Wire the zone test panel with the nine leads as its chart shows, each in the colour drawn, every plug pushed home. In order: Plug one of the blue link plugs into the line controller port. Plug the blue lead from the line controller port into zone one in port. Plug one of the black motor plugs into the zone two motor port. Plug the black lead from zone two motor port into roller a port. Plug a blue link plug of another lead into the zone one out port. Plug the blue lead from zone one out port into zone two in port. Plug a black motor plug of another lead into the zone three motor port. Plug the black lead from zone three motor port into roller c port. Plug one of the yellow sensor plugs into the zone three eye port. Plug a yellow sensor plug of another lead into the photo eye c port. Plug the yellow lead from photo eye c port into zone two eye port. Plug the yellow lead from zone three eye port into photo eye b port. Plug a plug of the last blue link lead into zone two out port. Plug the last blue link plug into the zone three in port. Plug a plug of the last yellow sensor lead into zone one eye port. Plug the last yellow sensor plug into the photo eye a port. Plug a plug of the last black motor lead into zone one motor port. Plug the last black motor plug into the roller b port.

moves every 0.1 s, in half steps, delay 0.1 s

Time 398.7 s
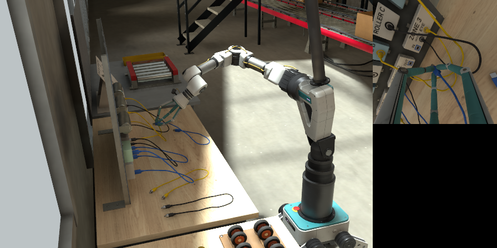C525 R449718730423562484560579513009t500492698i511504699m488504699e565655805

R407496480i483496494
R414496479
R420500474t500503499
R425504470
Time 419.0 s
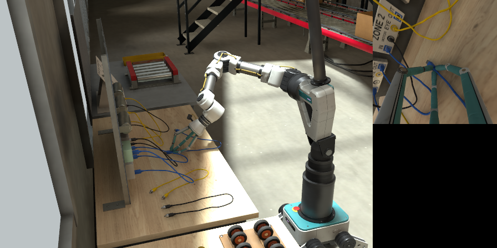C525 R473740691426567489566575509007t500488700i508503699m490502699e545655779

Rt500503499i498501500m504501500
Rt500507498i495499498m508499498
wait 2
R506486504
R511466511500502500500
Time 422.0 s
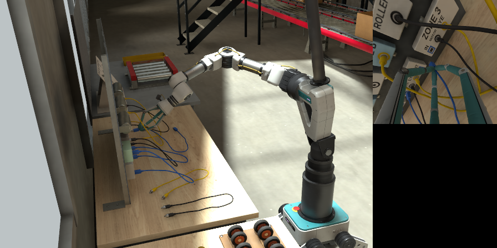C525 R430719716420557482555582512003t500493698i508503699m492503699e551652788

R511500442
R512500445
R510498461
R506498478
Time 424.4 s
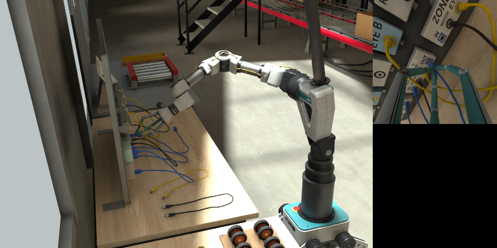C525 R429720705414547479547588508003t500493698i508503699m492503699e547655783

R501498497
R498498496
R496498495
R493498494
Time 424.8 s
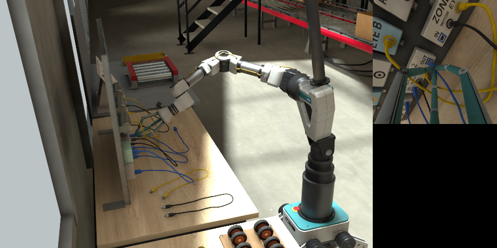C525 R428720705414547479547588508003t500493698i508503699m492503699e547655783

R493498494
R494496496
R494496496
R493496499t500501500
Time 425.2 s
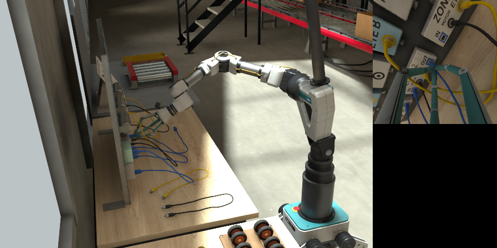C525 R427720704414547479547588508002t500494698i508503699m492503699e546655782

hold
R495498498m507497498
hold
hold
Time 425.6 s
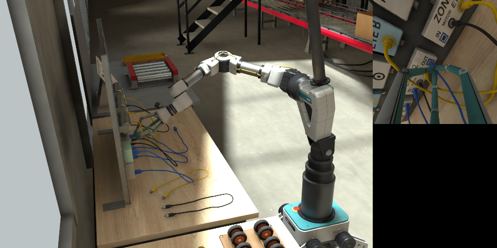C525 R427720704414547479547588508002t500495698i508504699m492504699e546656781

hold
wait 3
R496500502500500506500t500501500i492496497m509496497
R496500502498500512500
R494502502498500516500
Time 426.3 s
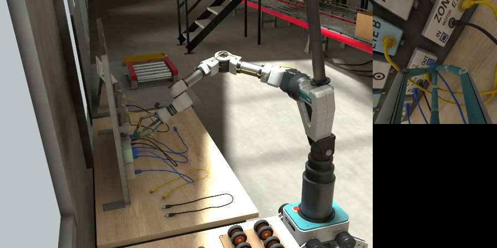C525 R426720704414546479545589508002t500495698i508504699m492504699e546657782

R494500500495500515500t500501500m509495497
R491498499
R492496497499500507500t500502499i491496497
hold
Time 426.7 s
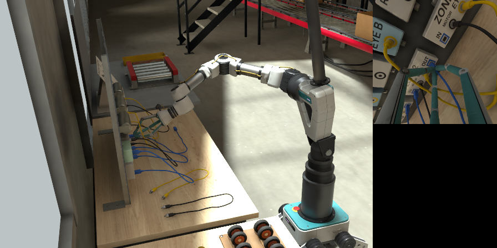C525 R426720704411540478539592506001t500496698i508503699m492504699e546660783

hold
hold
hold
hold
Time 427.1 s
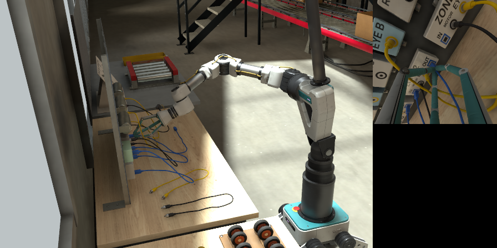C525 R425720704411539478539592506001t500496697i508503699m492504699e546660783

hold
R492498497499500503500t500505499i487493495m514493495
R490498496500500504500t500508497i482491493m518490493
R487498495499500507500t500506497i484492493m516491493
R482498494t500501500i490495497m510494497
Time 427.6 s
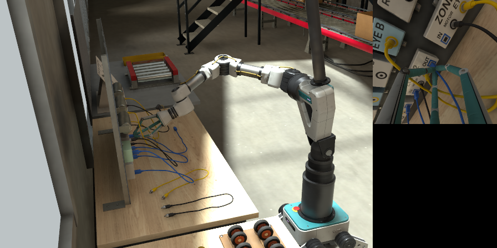C525 R425720704410538478537593506001t500497697i508504699m493504699e546661783

R476496495
R474494494e491500482
R474494494e491500482
Re492500486
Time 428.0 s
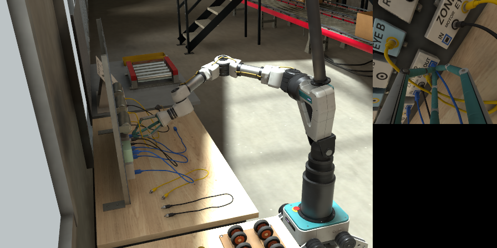C525 R424720704410537478536593506001t500497698i508504699m492504699e546661782

R481498495
hold
hold
hold
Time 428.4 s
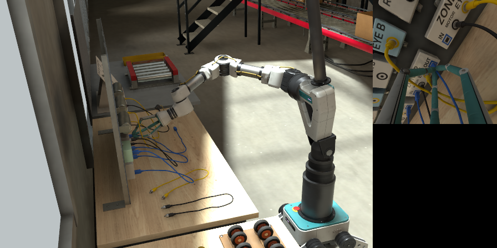C525 R424720704410537478536593506001t500497697i508504699m492504699e546661782

hold
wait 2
R490498497t500499500i491496498m509495497
R502498499t500494501i498499499m502499499
R511498500t500487502i505504500m495503500
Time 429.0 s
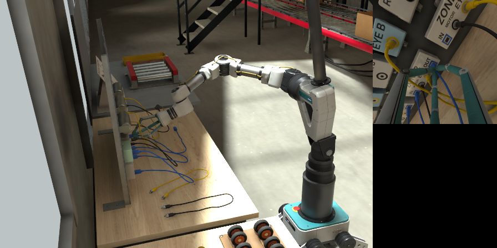C525 R424720704410537478536593506002t500495698i508504699m492504699e546661783

R522494502t500487502i508506501m492505500
R534486503i508506501m491506501
R544476508i504502500m493506500e521490530
R558466511m495505501e525488535
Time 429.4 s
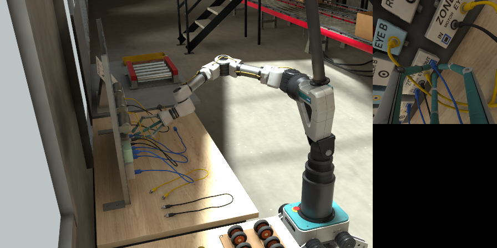C525 R428719704409536478536593505024t500482700i516509699m484509699e548661786

R573460515e534486547
R595456522m500500501e547488561
R612452525m502498500e560486573
R625448527e568488576
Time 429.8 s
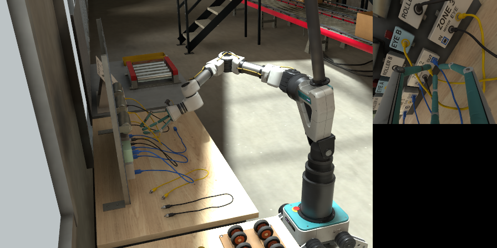C525 R441712708409536478536593505025t500482700i516509699m483511700e555659796

R630444527e571492573
R625452525500504500500e563496559
R612458521499510498500
R590464513498522494500
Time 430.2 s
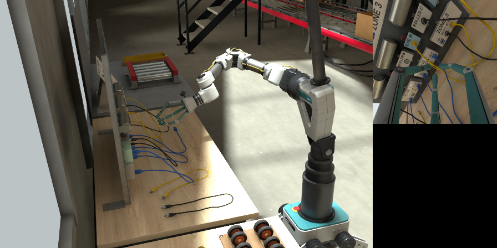C525 R462704713409536479536593504024t500482700i516509699m484510700e566657806

R569472504497534493500
R549482497495544489500e454466450
R541484494494548490500
R539482495494550490500
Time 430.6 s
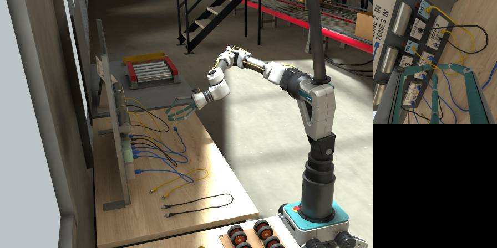C525 R472701715409540498540591494024t500482700i516509699m484510700e561653800

R537482496495550489500
R537484496495548489500
R533488495495548489500
R530490494495548489500
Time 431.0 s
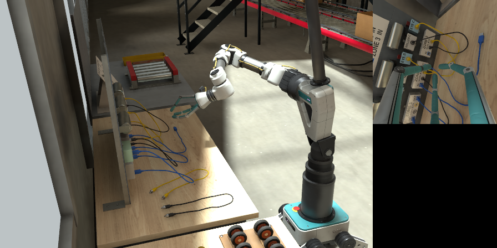C525 R478699716414546521542588479024t500482700i516509699m484510700e552647787

R526490494495550489500
R524492495493550488500e466464417
R521494494494548490500e478448414
R517494495494548490500e486440413
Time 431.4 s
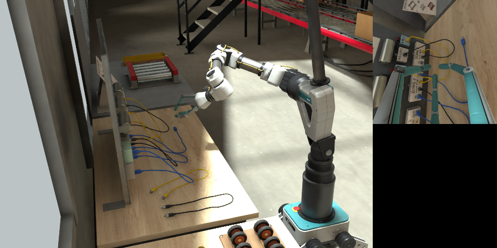C525 R482699717426553542540584465024t500482700i516509699m484510700e546642773

R517498493495548489500e491442415
R510502494495548487500e493450414
R508506493494548490500e497454419
R503510492494548490500e496464417
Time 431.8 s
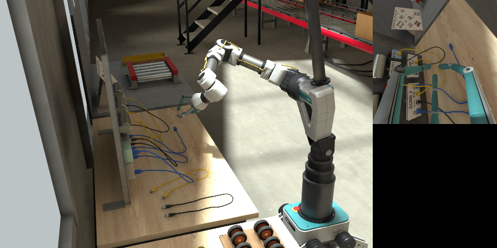C525 R485700717444559558534581452024t500482700i516509699m484510700e545632758

R496516491494548490500e493480419
R488522492494548490500e485504426
R484528498494548490500e484514435
R481534508494546490500e480526441
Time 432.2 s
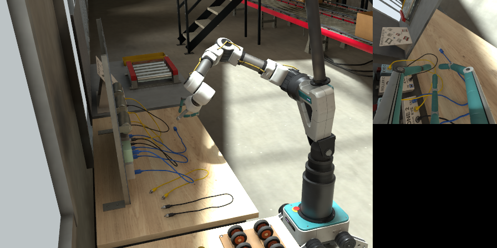C525 R485704717465564569524577441024t500482700i516509699m484510700e543631745

R480542519494542490500e479536459
R476560542495530493500e479544491
R475580566
R475590588
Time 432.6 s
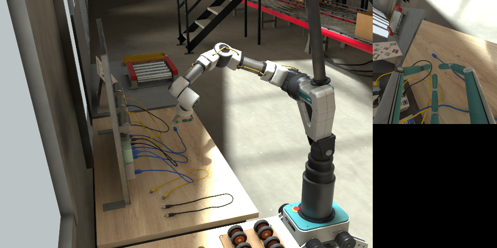C525 R482713722483567572515574435024t500482700i516509699m484510700e540636742

R478590595
R483578585500500500500e490554560
R487562568e493544546
R493536542
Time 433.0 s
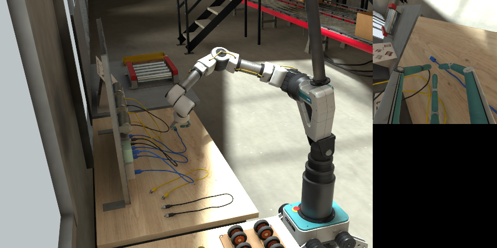C525 R478728737483567572515574435024t500482700i516509699m484510700e539644752

hold
R502502504
hold
hold
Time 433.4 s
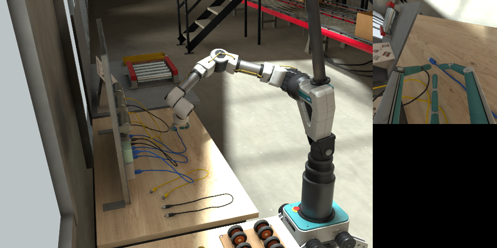C525 R477730740483567572515574435024t500482700i516509699m484510700e539645753

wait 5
R500506515500498500500t500502499i499500500m502498499
R496514532500496500500t500505499i495497499m507496498
R494524548500494500500t500501500i499500500m502499500
R491530553500494500500t500501500i498499500m502499500
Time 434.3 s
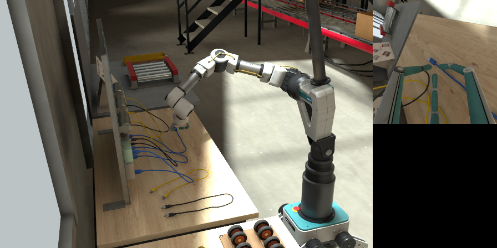C525 R477731742482567572516574435017t500485699i514508699m488507699e539646757

R495530541500494500500t500498501i501501501m498501501
R496530528
R499528513
R500528506t500503500i498499500m502499500
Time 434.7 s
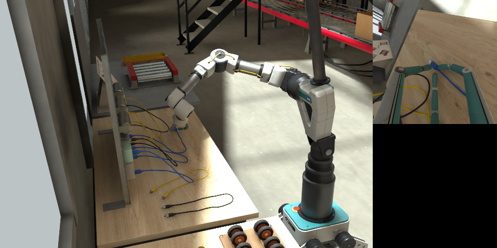C525 R475737749480567571518574435019t500484700i514508699m487508699e540648760

R502520504t500506500i496497500m504498500
R502510499t500506500i496498500m504498500
R502506499t500506500i496500501m504500501
R502506499t500501500i496500501m504500501
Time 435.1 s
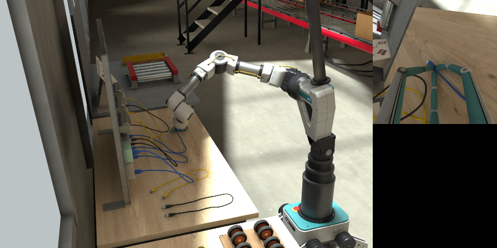C525 R475740750480567572518574436009t500488700i510503699m490503699e539649760

R504506498i496500500m505500500
Rt500504499i499502500m502502500
R502506499t500509497i494500498m507499498
Rt500510497i493500498
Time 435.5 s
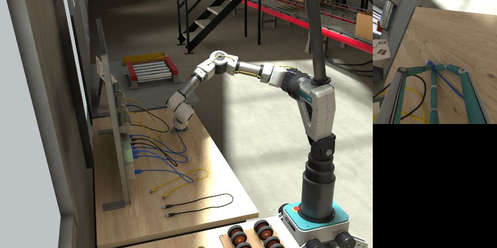C525 R475740749480567572518575436006t500487700i508501699m493501699e539650760

Rm507499498
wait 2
R505484496
R508466493500498500500
R515458489503484501500
R520460485505470502500
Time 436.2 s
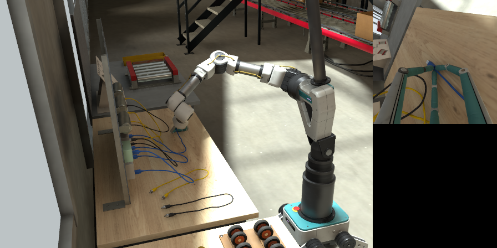C525 R475738749479567572518575436003t500494699i508503699m493503700e540647761

R526468485506458504500i493497497m507497497
R527474482508454503500
R527474480509452505500e523480545
R524474479509452505500i493498498e523488547
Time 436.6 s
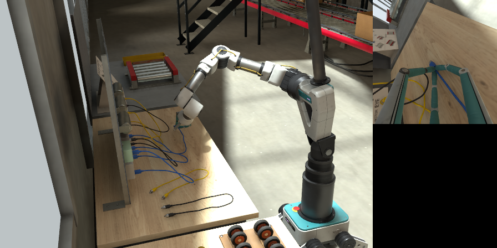C525 R478732746462564567531577444002t500494698i508503699m493503699e544642767

R520474481509452505500e524490548
R516472481508452503500e528496558
R513474484505452502500e531510570
R508476488503452501500e537516580
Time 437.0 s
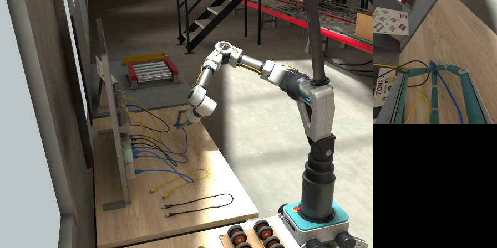C525 R479728743443559556542580458002t500494698i508503699m493503699e548640776

R503480492501452502500e543526590
R501480491501450502500e550524590
R498478490501450502500e557522591
R494478492501450502500
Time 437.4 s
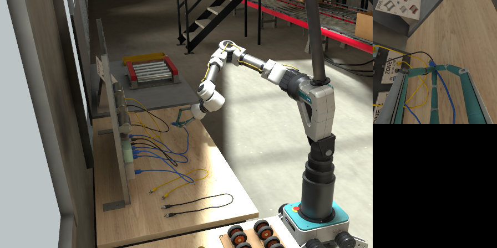C525 R479725740429559539552581472002t500494698i508503699m493503699e556644791

R490478491500450500500
R488480492500450500500e569544590
R484480493500450500500e570554586
R482482494500450500500
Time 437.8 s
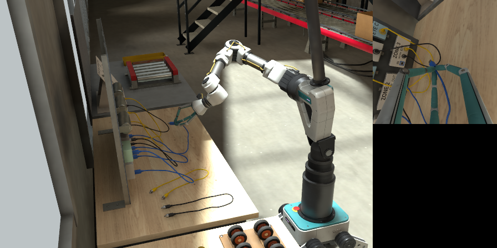C525 R476722737421559517558581488002t500494698i508503699m493503699e566649804

R474484494501452502500
R464482491499456503500e548546549
R443482487499464503500
R420484485500474504500
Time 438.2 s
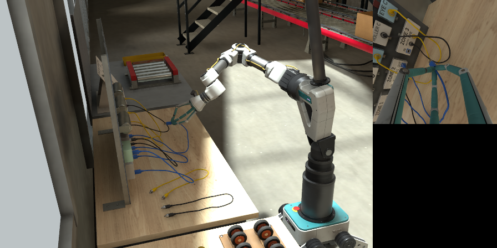C525 R471720735419559496559581503002t500495698i508503699m493503699e574656813

R404488483500480504500
R399492481500482504500
R404494483498484505500e460490465
R410496485498488505500
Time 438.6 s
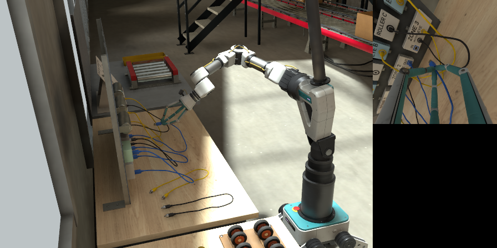C525 R456718732419557486557582510002t500495698i508503699m493503699e569655808

R421496487500492504500
R432498487
R442498489
R446500490
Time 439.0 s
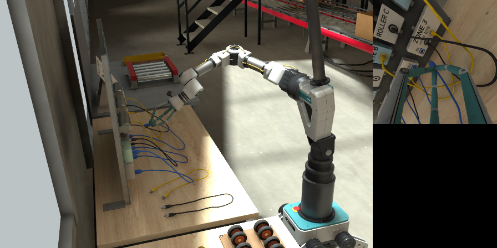C525 R442718729419556482555583513002t500494698i508503699m493503699e562653802

R446500490
R446502490e464498459
R446502490
R451500490
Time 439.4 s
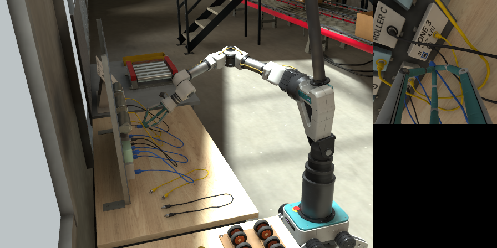C525 R432719728419556482554583513002t500494698i508503699m493503699e557653796

R467500492
R483498496
hold
hold
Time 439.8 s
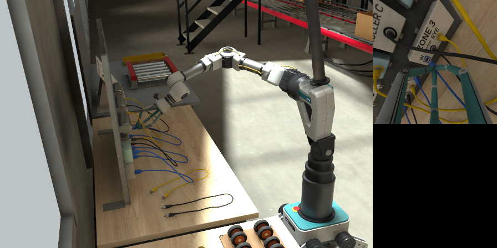C525 R427719727419556482554583513002t500494698i508503699m493503699e554653792

hold
hold
hold
hold
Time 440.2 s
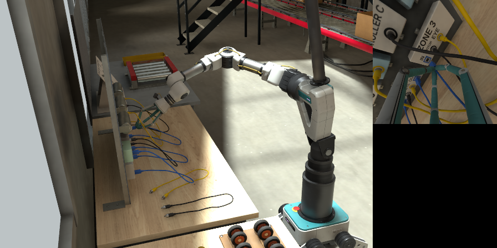C525 R426719727419556482554583513002t500494698i508503699m493503699e554653792

hold
R499500498500498506500
R494502496501494513500
R491506495502492516500
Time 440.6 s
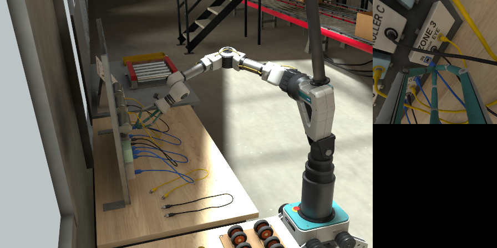C525 R426719727418553481552584513002t500494698i508503699m493503699e554654793

R491506495503492518500
R496502495
R500498496501498508500
hold
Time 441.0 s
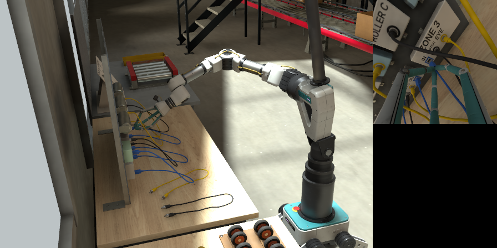C525 R424720726414547479545588516002t500495698i508503699m493503699e554656794

R503496497
hold
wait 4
R501498497
R498500496
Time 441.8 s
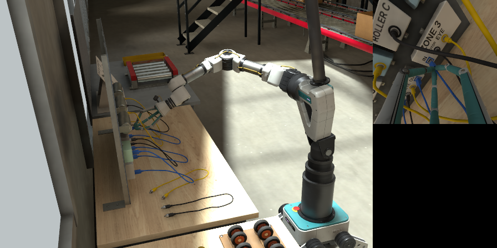C525 R424720726414547479544588516002t500495698i508503699m493503699e554657793

R497500497
R494498496
R494498496
R494498496
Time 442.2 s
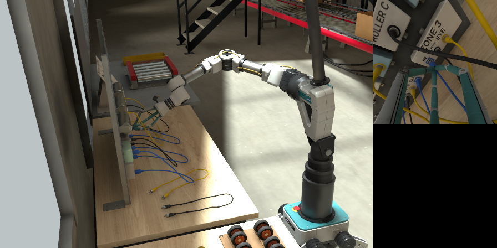C525 R423720726414547479544588516002t500494698i508503699m493503699e553657792

R494498496e489496485
R492498497
hold
hold
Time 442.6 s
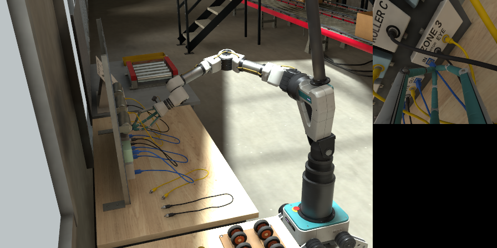C525 R422720726414547479544588516002t500496698i508505700m492504700e552656791

hold
R498496496499500507500t500502500i492495497m508496497
R497496497498500512500m509495497
R496496495497500514500
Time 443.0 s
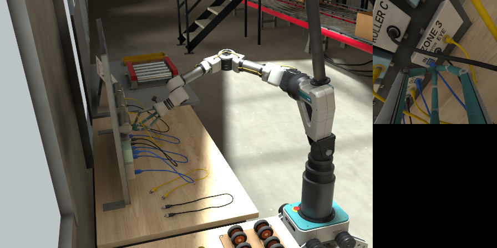C525 R422720725413545479542589516001t500497698i508505699m493504700e553657792

R492496497496500512500i491495497
R490494496
R489494494
Rt500502500i491495497m510496497
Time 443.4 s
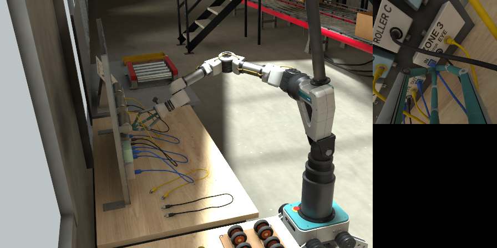C525 R421720725411540478538591514001t500497698i507505699m492503700e553660793

hold
Rt500502499
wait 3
R491494495500498504500t500502499i490493496m512494496
R490494496499498507500
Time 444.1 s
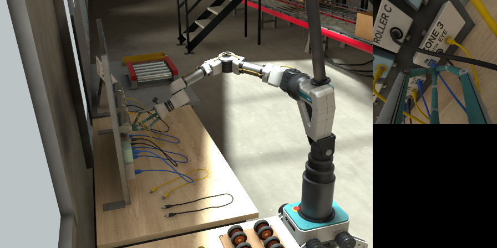C525 R421720725411540478538591514001t500498698i507506699m492504700e553660793

R487494495499500509500
R482496492499500507500
R477494492
R473492492
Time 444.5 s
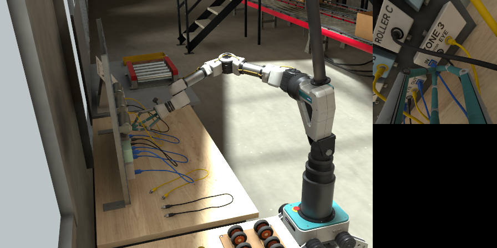C525 R420720725410538478535593514001t500498697i507506699m492504700e553662793

R473492492
Rm512494496
hold
hold
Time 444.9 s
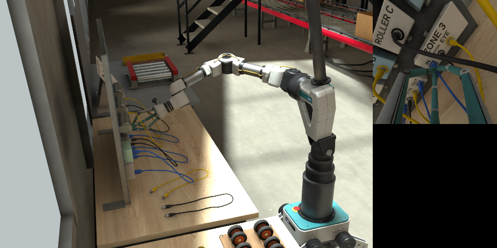C525 R419719725410537478535593514001t500499697i508506699m492504699e552662792

R492496497m511494497
R501496497t500497501i494495498m507497498
R511498500t500489502i502500500m498501500e510506513
R522496502t500485502i507503500m493505500e511504515
R534488503t500487502i508504501m492506501e518500523
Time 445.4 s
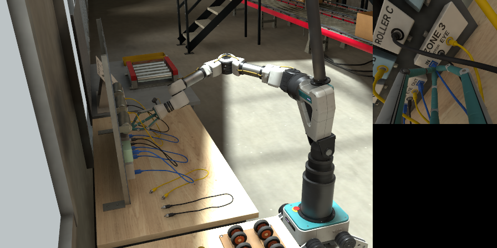C525 R419719725410537478535593514007t500491699i509505699m491504699e553662793

R544478508i506504501e525496531
R556472510500502496500t500498500i503502500e531486535
R569472511499502487500e537476537
R586474510499504477500e542470539
